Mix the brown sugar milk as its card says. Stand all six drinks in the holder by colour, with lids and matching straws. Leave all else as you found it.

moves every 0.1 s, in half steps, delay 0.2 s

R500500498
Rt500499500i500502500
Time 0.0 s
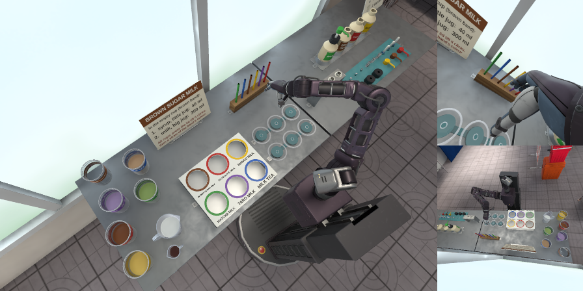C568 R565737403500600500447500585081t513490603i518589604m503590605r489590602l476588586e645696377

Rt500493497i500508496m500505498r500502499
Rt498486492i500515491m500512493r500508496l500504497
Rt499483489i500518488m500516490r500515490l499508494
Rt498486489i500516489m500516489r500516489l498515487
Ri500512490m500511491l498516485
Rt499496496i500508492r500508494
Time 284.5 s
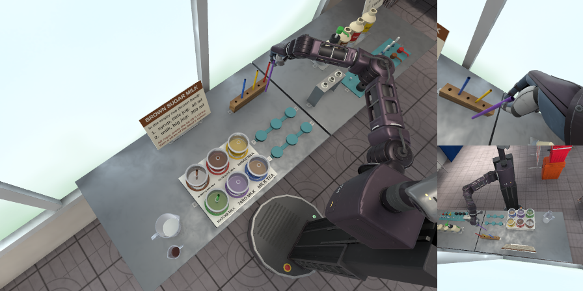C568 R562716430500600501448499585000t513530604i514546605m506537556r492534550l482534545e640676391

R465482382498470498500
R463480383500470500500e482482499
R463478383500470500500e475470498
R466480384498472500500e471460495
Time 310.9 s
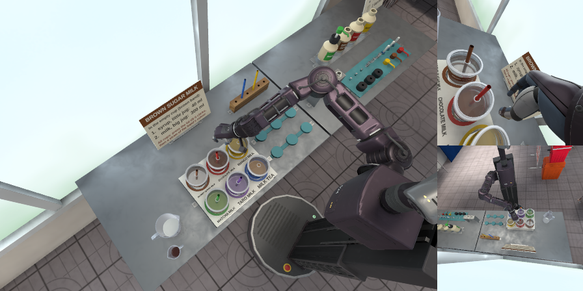C568 R509738352500600500403500525016t512520605i512559605m506536562r492534555l482533550e588670375

R537496605500514500500e554498529
R535496606500514500500e551502526
R535498610502514500500e544502521
R535496610502514500500
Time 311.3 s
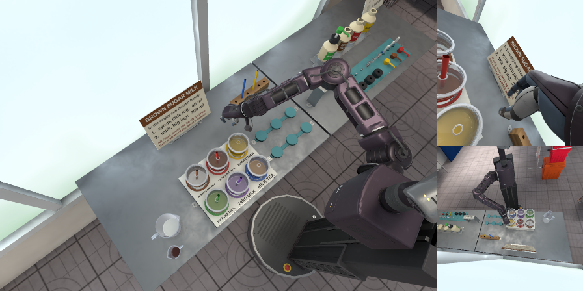C568 R516738374500600500406500535016t512520605i512559605m506536562r492534555l482533550e600670382

R537496605500514500500
R537496605500514500500
R537496607502514500500
R535496608502514500500
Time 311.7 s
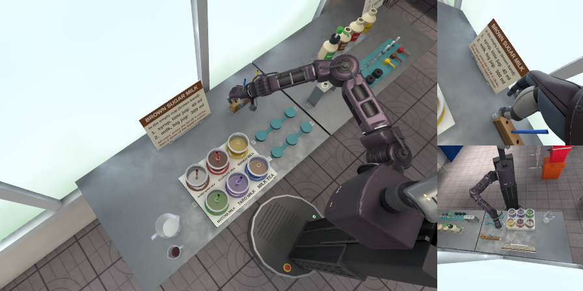C568 R524738396500600500410500544016t512520605i513559605m506536562r492534555l482533550e608671386

R535496608500514500500e509516505
R535496606500514500500
R529496582502512500500
R515498542
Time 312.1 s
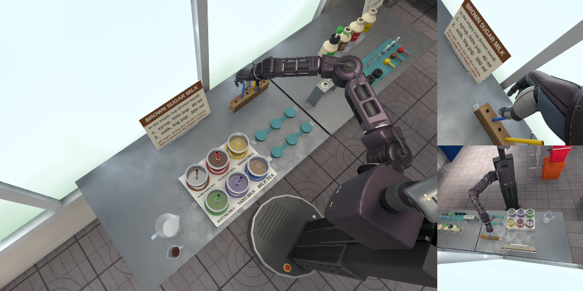C568 R531737419500600500415500552016t512520605i513559605m506536562r492534555l482533550e613675388

hold
hold
hold
R501498496
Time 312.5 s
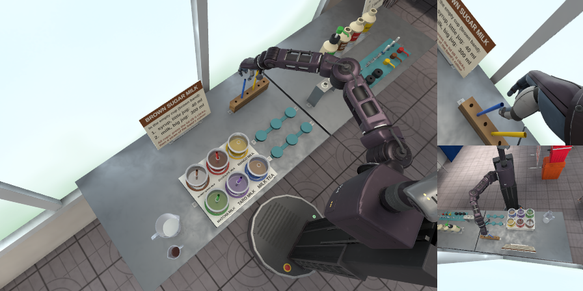C568 R535737430500600500418500557016t512520605i513559605m506536562r492534555l482533550e612677388

hold
R502508498
R504528501
R504542501
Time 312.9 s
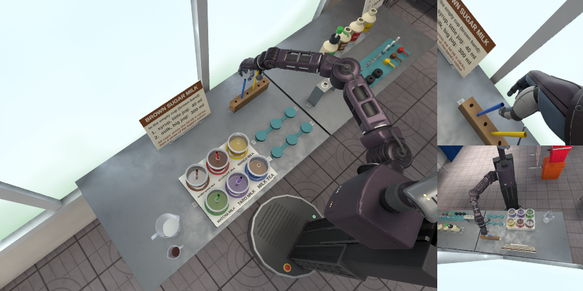C568 R535737430500600500418500557016t512520605i513559605m506536562r492534555l482533550e612677388

R504546499
R502534498
hold
R499504496
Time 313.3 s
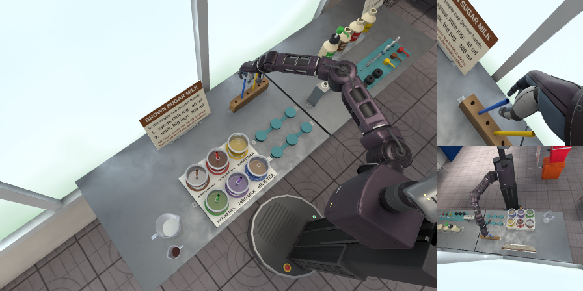C568 R535744431500600500418500557016t512520605i513559605m506536562r492534555l482533550e612681388

hold
hold
Rt500507500i500494500
hold
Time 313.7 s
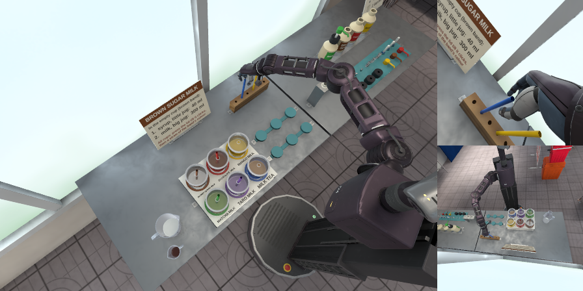C568 R535747431500600500418500557016t512520605i513559605m506536562r492534555l482533550e611683388

Ri500494500
Rt501506500i501494500
Rt500506500i501494500
Rt500506500i501494500
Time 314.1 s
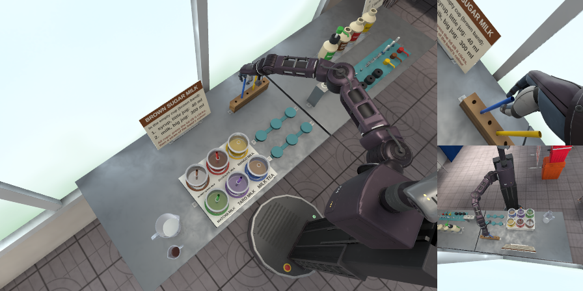C568 R535747431500600500418500557007t512526605i513554606m506536562r492534555l482533550e611683388

Rt500506500i501494500
R502498498t501505498i501495498
Rt501507497i501493497m500500498r500500498l500500498
Rm500500497
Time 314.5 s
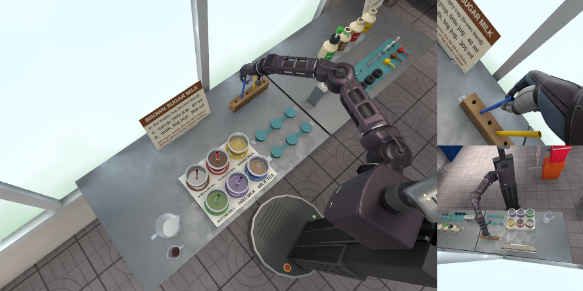C568 R535747431500600500418500557000t512530606i513549606m506536562r492534555l482533550e611683388

Rt501510498i501491498r500500497
Rm500500497l500500498
Rm500500497r500500498
hold
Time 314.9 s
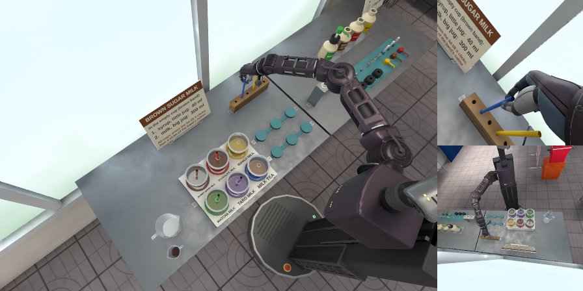C568 R535747431500600500418500557000t513531605i514548606m506536560r492534553l482533548e611683388

R502478498i501491497m500500498r500501498l500501499
R502442498e509466503
R501412496
R501400496
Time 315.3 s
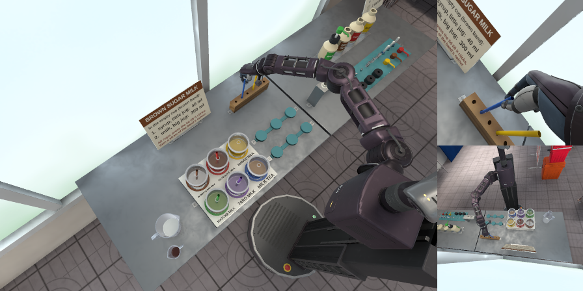C568 R535746431500600500418500557000t513532605i513548606m506537557r492534551l482533546e611682388

R508406488
R518416475
R530434452500496500500e558452504
R540450424500486500500
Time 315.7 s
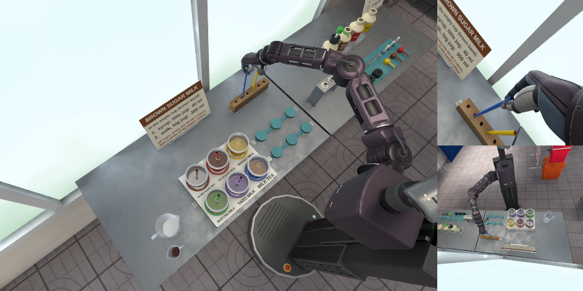C568 R536728430500600501418500557000t513532605i513547606m506537556r492535550l482534546e615673388

R535466409498474500500
R522476405498466500500
R509482411498462500500
R503482414500460500500
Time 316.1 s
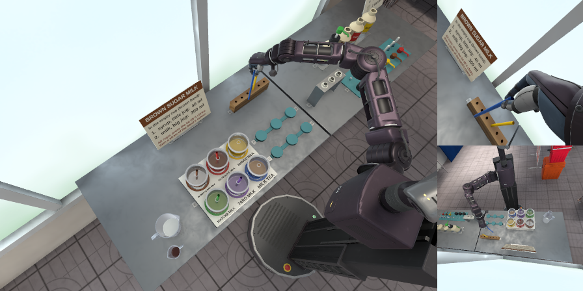C568 R542717418500600501413499549000t513532605i513547606m506537556r492535550l482534546e627665389

R503484414500458498500
R505482414500458498500
R505482414498460500500e510492498
R503482414498460500500
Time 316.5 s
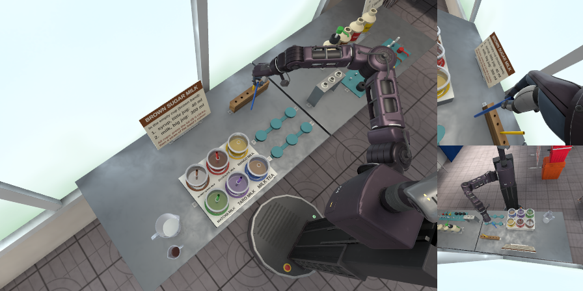C568 R544713400500600501403499524000t513532605i513547606m506537556r492535550l482534546e633665390

R503484414498460500500
R504482416500460500500
R504484416500460500500
R504482416500460500500
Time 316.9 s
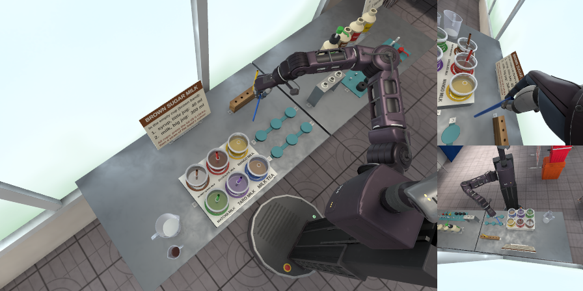C568 R545710384499600500400499496000t513532605i513547606m506537556r492535550l482534546e634663389

R503484414498460498500
R504484416498462498500e481488497
R506486416500460500500
R506486416500460500500
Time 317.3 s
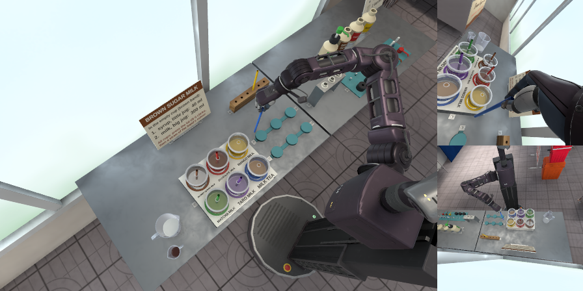C568 R546707367499600500405500469000t513532605i513547606m506537556r492535550l482534546e632662389

R507490413500460500500
R508496415498462498500
R508500415498460500500
R508504415500460500500e460496493
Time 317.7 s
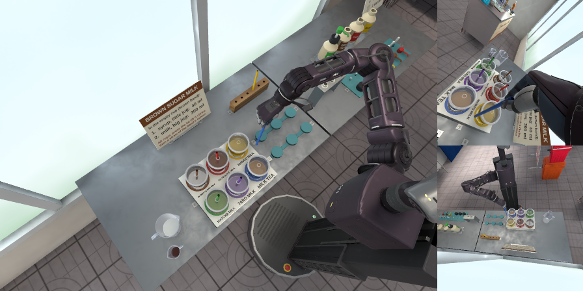C568 R547704351499600501417500444000t513532605i513547606m506537556r492535550l482534546e627660388

R509506434500468500500e468494491
R506504464
R502500489
hold
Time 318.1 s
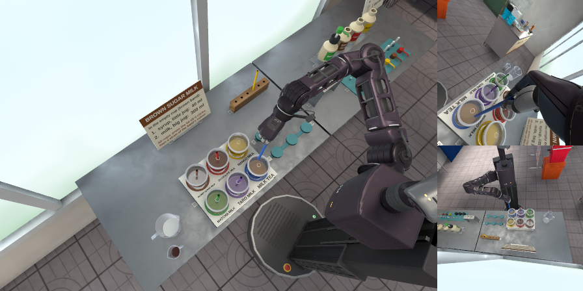C568 R548705335500600500435500424000t513532605i513547606m506537556r492535550l482534546e619659387

hold
R500506486
R500512476
R500520478
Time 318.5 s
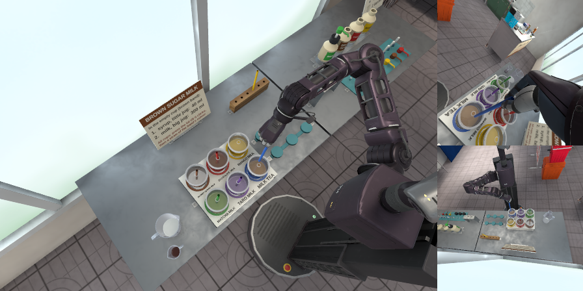C568 R549705334500600500436500423000t513532605i513547606m506537556r492535550l482534546e619659387

R500522490
R502524498
R502520500
R502514498
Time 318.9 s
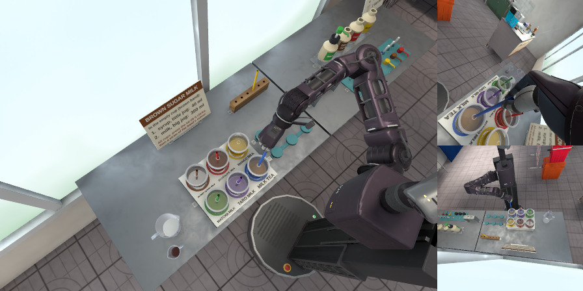C568 R549708331500600500436500423000t513532605i513547606m506537556r492535550l482534546e617660386

hold
hold
hold
R500522498
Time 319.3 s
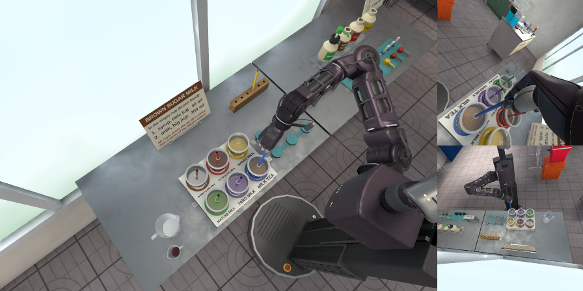C568 R549711331500600500436500423000t513532605i513547606m506537556r492535550l482534546e617662387

R500546500
R500570500
R500580500498500500500e493534505
R502586498e490534504
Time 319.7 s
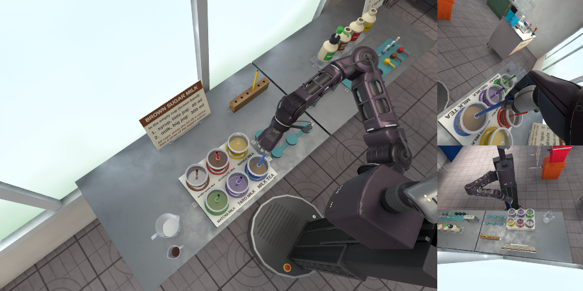C568 R549716331500600500436500423000t513532605i513547606m506537556r492535550l482534546e616664387

R502586498
R502582498500500502500
R502574500
R502558500
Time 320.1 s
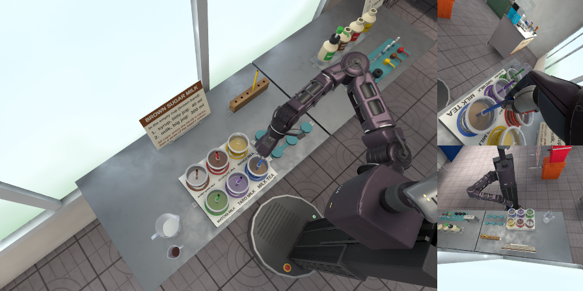C568 R549732331500600499436499423000t513532605i513547606m506537556r492535550l482534546e614671388

R502544498
R499524496500500500500
hold
hold
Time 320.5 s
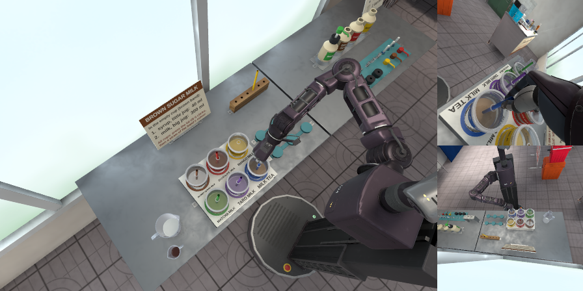C568 R549745332499600499436498423000t513532605i513547606m506537556r492535550l482534546e613678388

hold
Rt501504499i501496499
Rt500501500i500499500
Rt500498500i500502500
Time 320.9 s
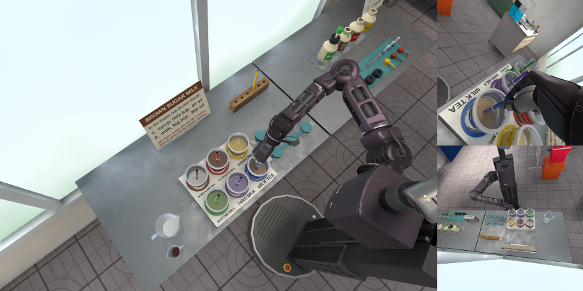C568 R549746331499600498436498423000t513532605i513547606m506537556r492535550l482534546e612679388

Rt500496500i499504500
Rt500490499i499510499m500500502r500500501l500500501
Rt500487498i499513498r500499502l500499502
Rt500491499i500508499r500499504
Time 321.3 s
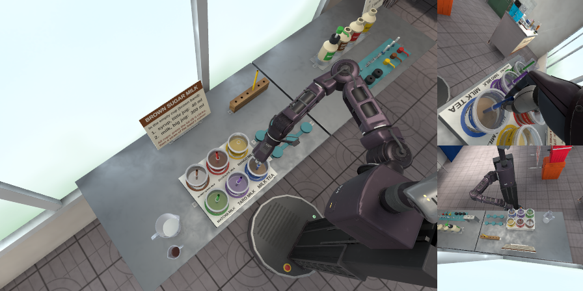C568 R549746331499600498436498423001t513529606i513549606m506537556r492535550l482534546e612679388

Rt500496500i500503500m500500502l500499502
Rm500500504
Rt500501500i500499500r500500502l500500501
Rm500500502l500500502
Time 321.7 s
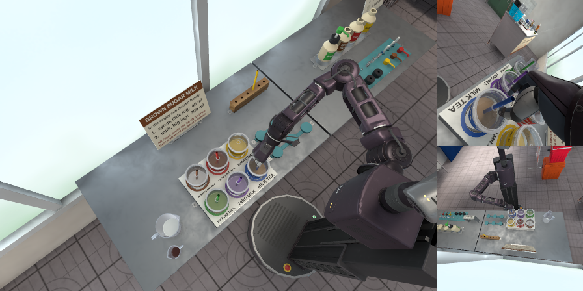C568 R549746331499600498436498423017t513519604i513560605m506536558r492534554l482533548e612679388

Rm500500501
R502482498
R500450498
R500434512500506500500e523462504
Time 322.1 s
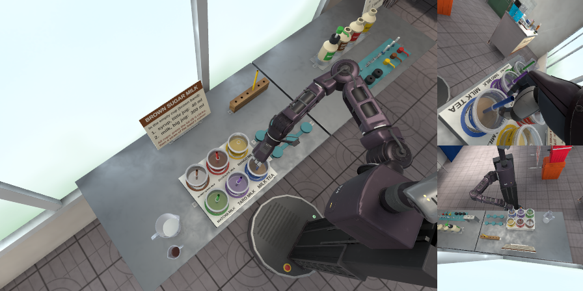C568 R549746331499600498436498423016t513520605i513559605m506536561r492534555l482533550e612679388

R501442538500516500500e542466509
R501464567500528500500e552478509
R500486583500534500500
R499498589500536498500
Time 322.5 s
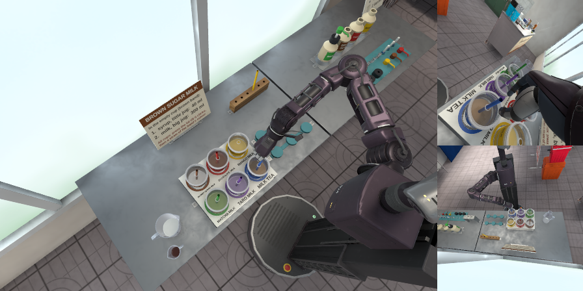C568 R549736335499600499432498426015t513520605i513559605m506536562r492534555l482533550e617673389

R500502591500538498500
R500504591502538500500
R501504589502538500500
R500502591502538500500
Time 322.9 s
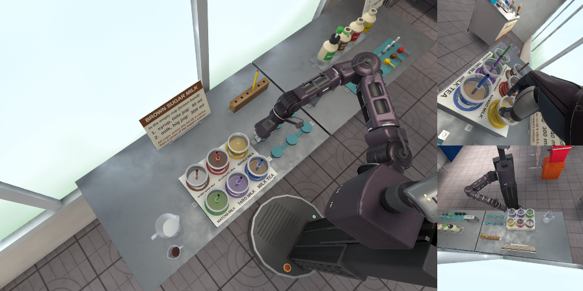C568 R549734353499600498416498446015t513520605i513559605m506536562r492534555l482533550e628673391

R500502591502538500500
R500502591502538500500e522500500
R499502589500538500500e514496500
R499502589500538500500
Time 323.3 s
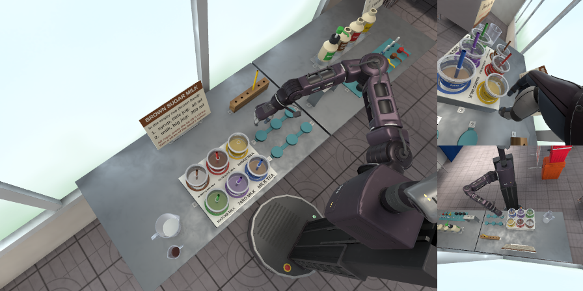C568 R549735372499600499405499469015t513520605i513559605m506536562r492534555l482533550e635675391

R499502589502538500500
R500502591502538500500
R500502591502538500500
R502502591502538498500
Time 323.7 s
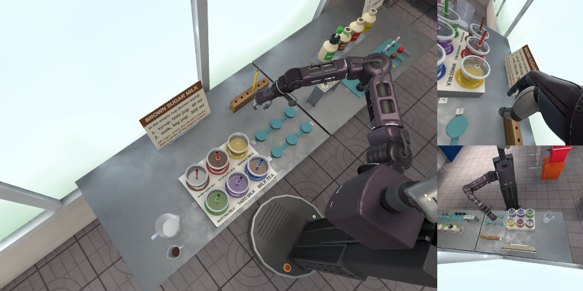C568 R549736390499600499400499495015t513520605i513559605m506536562r492534555l482533550e637674391

R500502591502538498500
R499502589502538500500e478496500
R499502589502538500500
R500500591502538500500
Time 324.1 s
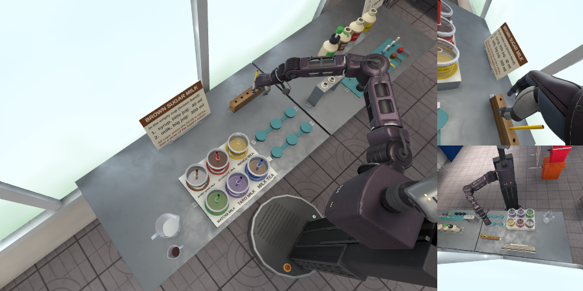C568 R550736410500600499402500522015t513520605i513559605m506536562r492534555l482533550e635675391

R500500591502538500500
R500502591502538500500
R501502589502538500500
R500502569502530500500
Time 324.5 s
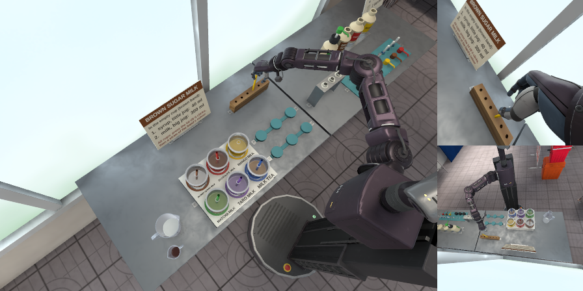C568 R549737429500600499412500547015t513520605i513559605m506536562r492534555l482533550e629676391

R498498535
R499498506
hold
hold
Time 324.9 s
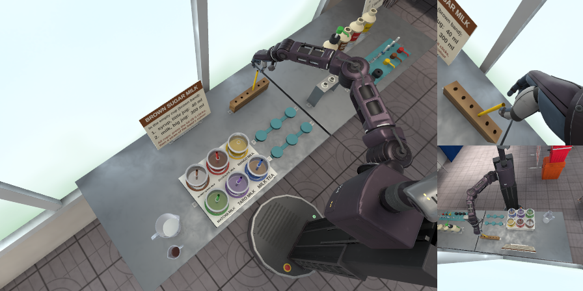C568 R549737443500600500423500564015t513520605i513559605m506536562r492534555l482533550e621678390

R499498496500500500500
hold
R502510498
R506528501
